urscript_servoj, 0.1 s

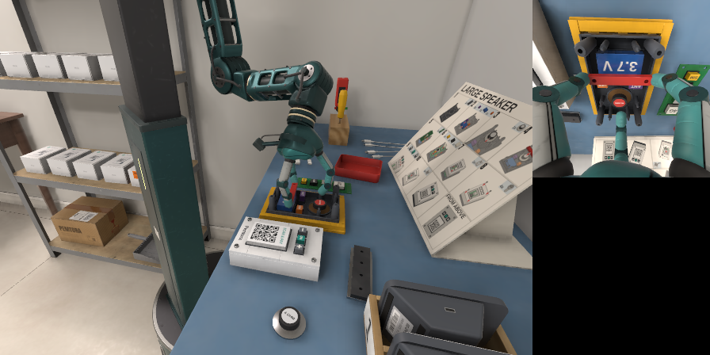R joints 78 5 95 -36 -93 -90, 104 -361 909, 10 -11 -99, 98 20 7, 87, tips 0 -59 152, 49 28 152, -35 20 152. Torso joints 834. Base. Camera -290 -746 1239, 52 71 -48, 81 -59 0
servoj([1.3542, 0.0877, 1.6594, -0.6283, -1.6216, -1.5781])
rq_move(105)
set_thumb([0.000, -0.059, 0.152])
set_index([0.049, 0.028, 0.152])
set_middle([-0.035, 0.020, 0.152])
set_torso([0.834])
set_base([0.000, 0.000, 0.0000])

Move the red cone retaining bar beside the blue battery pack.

servoj([1.3592, 0.0795, 1.6285, -0.6282, -1.5888, -1.5595])
rq_move(126)
set_thumb([0.000, -0.054, 0.152])
set_index([0.042, 0.024, 0.152])
set_middle([-0.039, 0.023, 0.152])
set_base([0.000, 0.000, -0.0001])
